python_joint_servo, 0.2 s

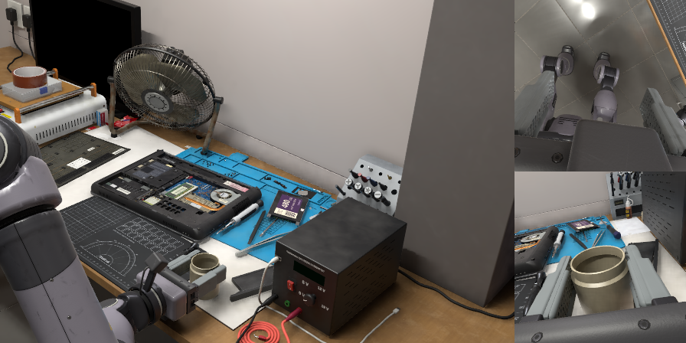R joints -38 27 0 108 97 55 116, 312 -500 54, 72 -70 0, -70 -72 0, 53. L joints 101 -3 -81 77 99 -101 82, 399 -61 308, 0 0 -100, 0 -100 0, 94. Torso joints 372. Camera -641 -491 762, 88 -8 -47, -6 -100 6
right.servo_j([-0.661, 0.464, 0.008, 1.885, 1.694, 0.964, 2.030])
right.gripper.move(0.053)
left.servo_j([1.765, -0.053, -1.407, 1.346, 1.729, -1.761, 1.432])
left.gripper.move(0.094)
torso.move(0.372)

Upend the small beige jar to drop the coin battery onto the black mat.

right.servo_j([-0.672, 0.464, 0.018, 1.915, 1.710, 0.962, 2.005])
right.gripper.move(0.043)
left.servo_j([1.765, -0.052, -1.407, 1.347, 1.729, -1.761, 1.432])
